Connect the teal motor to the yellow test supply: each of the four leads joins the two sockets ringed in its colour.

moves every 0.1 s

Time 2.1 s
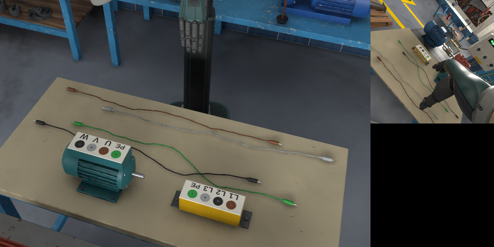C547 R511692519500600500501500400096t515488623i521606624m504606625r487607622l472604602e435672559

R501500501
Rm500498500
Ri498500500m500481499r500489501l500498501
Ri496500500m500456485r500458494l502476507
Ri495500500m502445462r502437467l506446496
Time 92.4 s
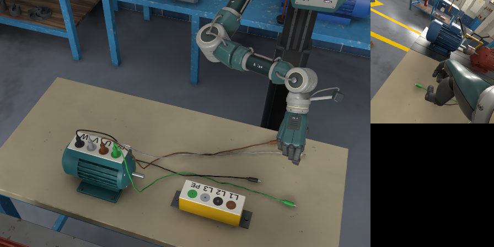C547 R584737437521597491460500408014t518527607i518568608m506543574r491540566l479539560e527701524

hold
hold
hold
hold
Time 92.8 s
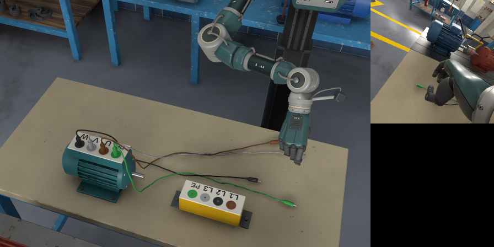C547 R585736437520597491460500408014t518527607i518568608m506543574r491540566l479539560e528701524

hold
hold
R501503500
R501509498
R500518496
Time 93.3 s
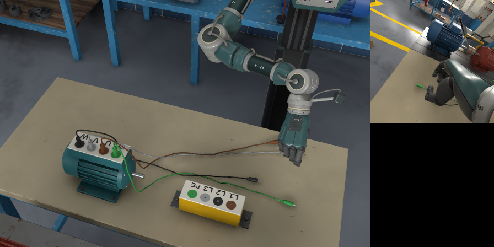C547 R585738437520597491460500408014t518527607i518568608m506543574r491540566l479539560e528702524

R499526494
R497535491
R497541489
R497545489e512512500
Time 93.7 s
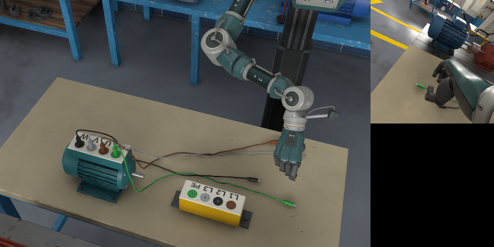C547 R583752433521597491460500408014t518527607i518568608m506543574r491540566l479539560e531707525

R497545489
R498541490
R498537493
R499529496
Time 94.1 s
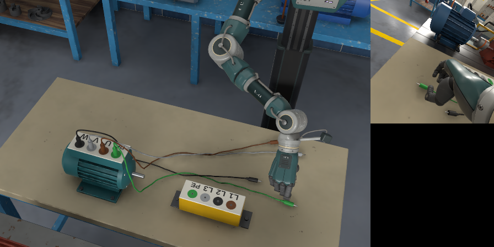C547 R582771428521597491460500408014t518527607i518568608m506543574r491540566l479539560e537712525

R500522499
R501513500
R501507500500500500500
R501503501
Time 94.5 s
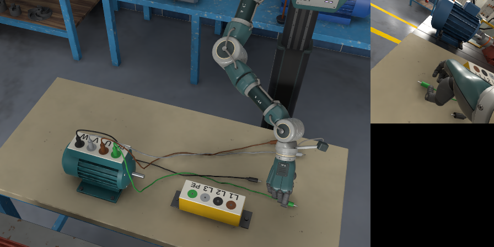C547 R581777428521597491460500408014t518527607i518568608m506543574r491540566l479539560e540714525

hold
hold
hold
R501502501
R502506502
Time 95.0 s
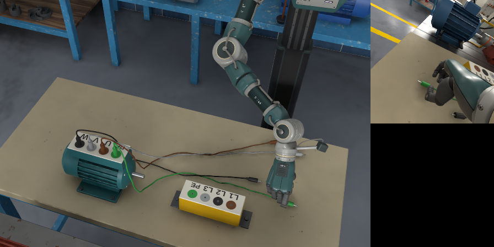C547 R581778428521597491460500408014t518527607i518568608m506543574r491540566l479539560e540714526

R503512503
R502517503
R501518502e507503499
R501515501
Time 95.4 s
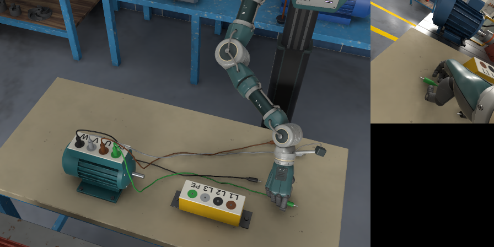C547 R582785429521597491460500408014t518527607i518568608m506543574r491540566l479539560e543716526

R501510501
R502507501
hold
Ri499500500
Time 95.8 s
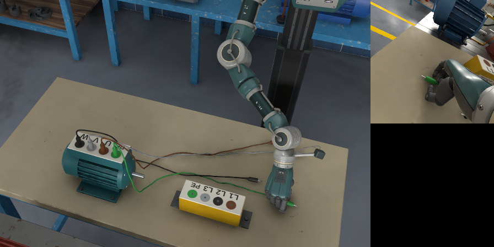C547 R582787429521597491460500408013t517527606i518568608m506543574r491540566l479539560e544717526

hold
hold
Rt500499501
Rt500503501i500497500
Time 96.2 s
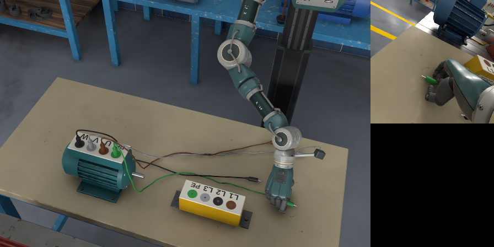C547 R582787429521597491460500408013t517527606i517567608m506543574r491540566l479539560e544717526

Rt500504500i500495500
hold
Ri500495500
Rt500502501i500496501
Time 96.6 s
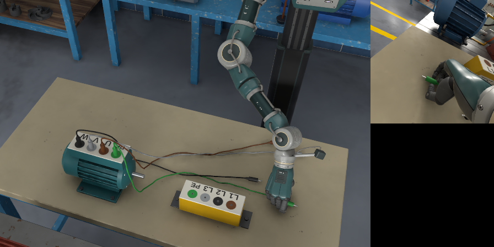C547 R582787428521597491460500408007t517530605i518562607m507543574r491540566l479539560e544717526

R500503502t500502501i500496501
Rt500503501i500495501
Rt500503500i501495500
Rt500499500i500499499
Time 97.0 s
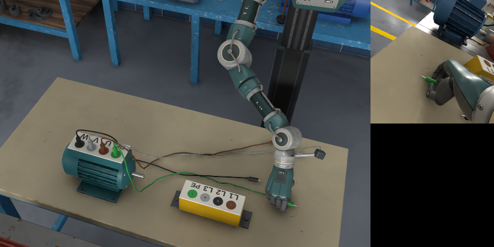C547 R582787428521597491460500408003t518532606i518558608m507543574r491540566l479539560e544717526

Rt500502499i500498498m500500499r500500499l500500499
Rt500504498i500496497m500500497r500500497l501500497
Rt501505498i501495498
Rt500505498i501494498m500500497r500500497l501501497
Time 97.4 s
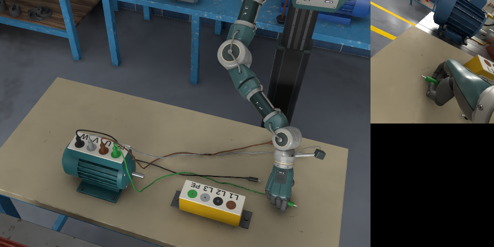C547 R582788428521597491460500408002t518534605i518558607m507543572r491540564l479539557e544717526

R500501502m500500497r499500497l501500497
R500499502m500500497l500500498
R500494502m500500497r500500497l500500498
R500488502
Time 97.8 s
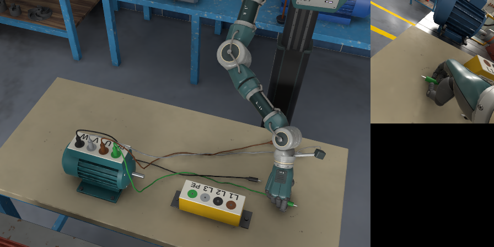C547 R582787429521597491460500408001t518534606i518558608m507543568r490540560l479539554e543717526

R501482501t500502499i501495498m500500497r500501497l500501498
R501480501t500501500i500497499m500500497
R501483501m500501498r499502499
R501489501i501497498m500501500l500500501
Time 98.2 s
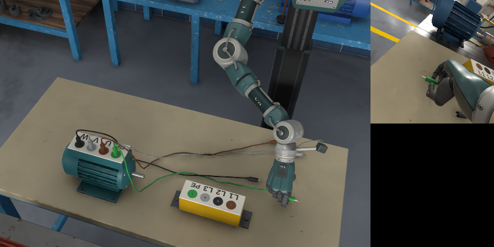C547 R582780429521597491460500408002t518534606i518558608m507544565r490541558l479540552e540715526

R502494501m500500501r500501501
hold
hold
hold
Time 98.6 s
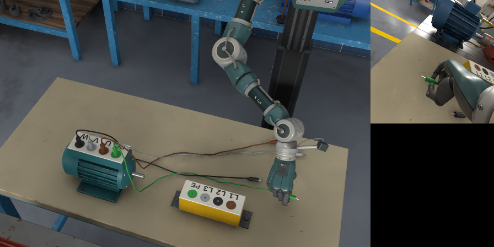C547 R582778429521597491460500408002t518533607i519558608m507544566r490542559l478540553e540715526

R499498501500499502500t500504498i500495498
R497496502499498504500t501505497i501494497m500501499r500500499l500501499
R493492503499497507500t501506497i501493497m500501498r500501498l500501498
R490490504499496510500
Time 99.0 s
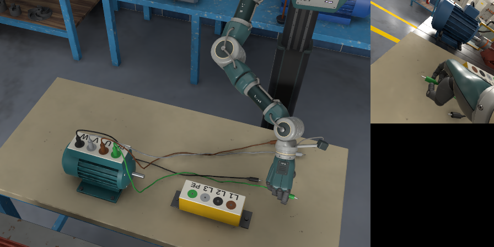C547 R580777429516598491463497407002t518534606i519558608m507545565r490542558l478541552e538714526

R486486505499494513500m500500498r500501498e488488498
R483483506498492515500
R481481506498492517500t500507497i501493497
R481482506499492517500t500506497
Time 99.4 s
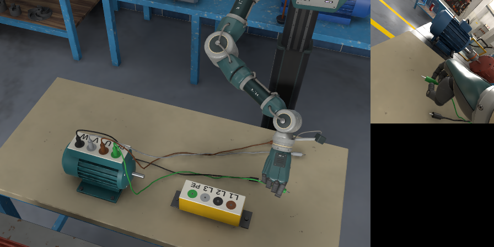C547 R572770431495599489474488404002t518534606i518557608m507545563r490543556l478541551e532709526

R482482506499492517500l500501499
R481483507498492518500
R482483507498492518500
R481482507498493517500
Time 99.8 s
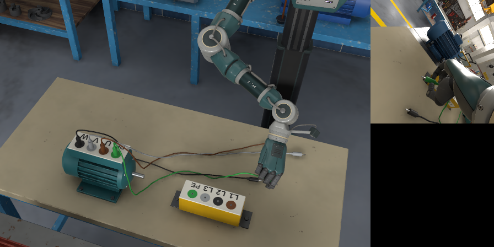C547 R563763434472595485490481402002t518534606i518557608m507545563r490543556l478542551e526705527

R481482506498492517500e486486502
R481483507499492517500e485485503
R481483507499492517500
R481484507498492517500
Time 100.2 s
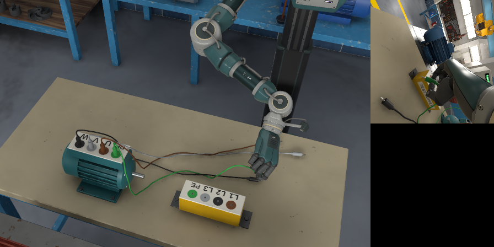C547 R553755436451585478506478403002t518534606i518557608m507545563r490543556l478542551e520699529

R481484507498492517500
R480484506498493517500
R478485504498493517500
R476489501499492518500
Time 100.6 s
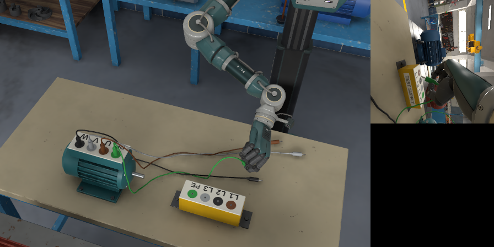C547 R543748438435570469523479405002t518534606i518557608m507545563r490543556l478542551e514695532

R473493497499492518500e489489506
R469497493498492517500e490490506
R467500490498492517500
R465502488498492517500t501507496
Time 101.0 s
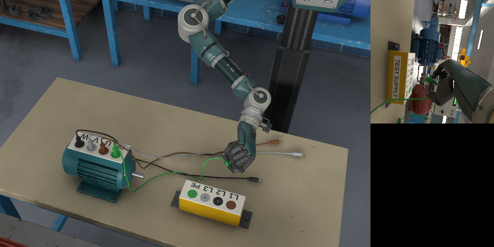C547 R530746435424550460538485409002t518534606i518557608m507545563r490543556l478542551e509691535

R465503487498492517500t501506497i501494497
R465503487498492517500t501507496i501493496
R467504488498493515500t500506497i501494497
R471504489498494513500e501500499
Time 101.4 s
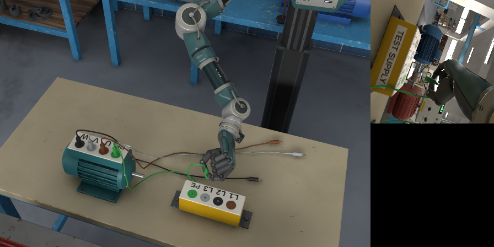C547 R516747429419532451550493414002t518534606i518557608m507545563r490543556l478542551e508691537

R478505491499495509500
R485504493499497506500
R492504497500499503500
R497502499
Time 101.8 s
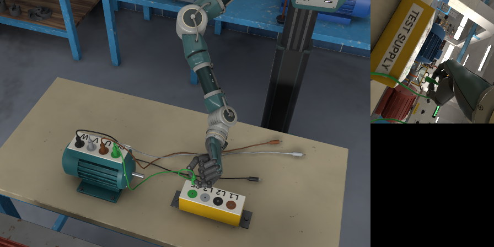C547 R506749425419522446555499417002t518534606i518557608m507545563r490543556l478542551e509692537

hold
R501499500
hold
hold
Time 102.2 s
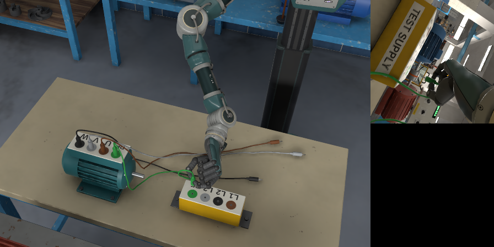C547 R506750425419522446555498417002t518534606i518557608m507545563r490543556l478542551e509692536

R501499501
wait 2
R501501501
R501504501
R502509501
R501512500
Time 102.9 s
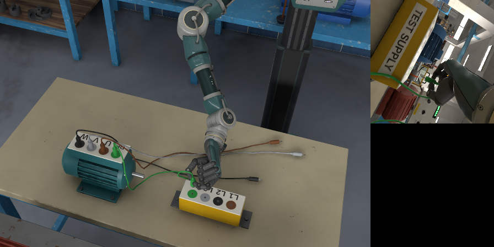C547 R506752425419522446555499417002t518534606i518557608m507545563r490543556l478542551e510693536

R501514500
R501513501
R502512502
R502510501500499500500
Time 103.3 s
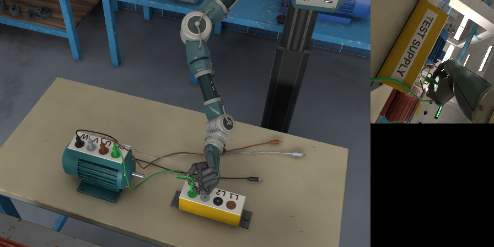C547 R506758425419522446555499417002t518534606i518557608m507545563r490543556l478542551e512697535

R502507500
R501505501
R501502501
hold
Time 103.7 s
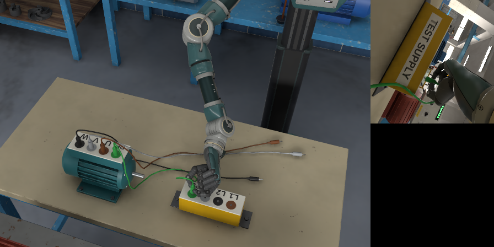C547 R506760425419522445556499417002t517534606i518558608m507545563r490543556l478542551e514699535

Rt502507497i502492496
Rt502509496i502491495
Rt502510495i502489494
Rt502512494i502488493
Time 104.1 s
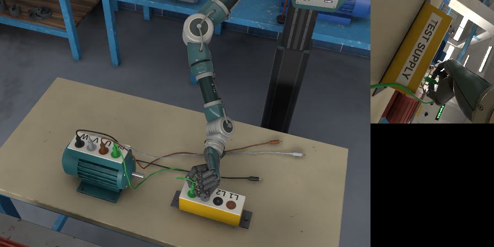C547 R506760424419522445556498417002t518534606i519557608m507545563r490543556l478542551e514699535

Rt502515492i503485491
R501502502t503522486i504479485l501499501
R501504502t504523485i504478484
R501505502t504524485i505477484
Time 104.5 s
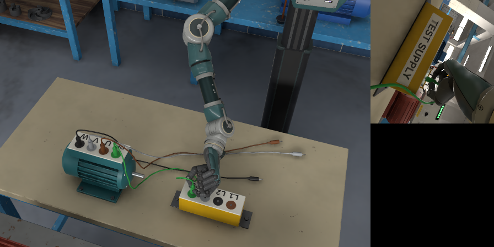C547 R506761425419522445556498417001t517535605i519557608m507545563r490543556l478541551e514699535

R501506502500500500500
R501506502l500501500
R501507502
R501508503
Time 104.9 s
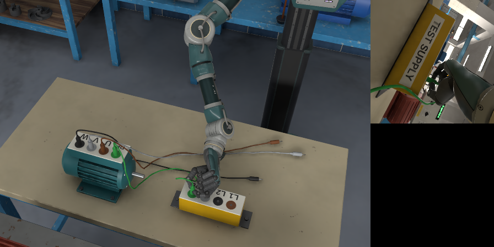C547 R506762425419522445556498417000t516536606i518557608m507545563r490543556l478542551e515700535

R500509503
R500510503
R500511503
R500509503
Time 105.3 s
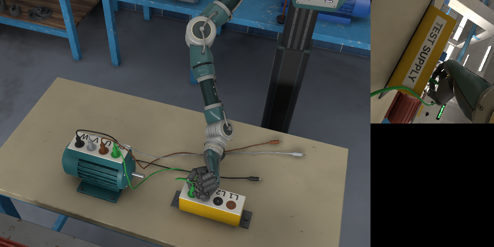C547 R506763425419522445556498417000t516536606i518557608m507545563r490543556l478542551e516701534

R500510503
R500511503
R500512503
R501508503
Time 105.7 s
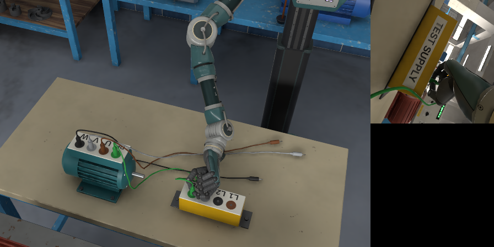C547 R506764425419522445556497417000t515536605i518557608m507545563r490543556l478542551e516702534

R501505502
R501504501
Re501499498
hold
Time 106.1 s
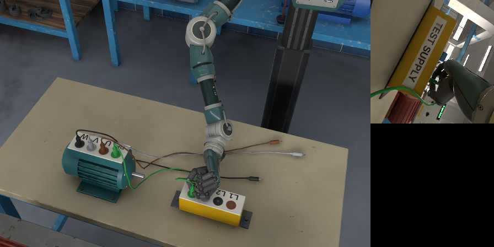C547 R506763425419522445556498417000t516536606i518557608m507545563r490543556l478542551e516701534

hold
hold
R501501502
R501498501t504518489i504482488
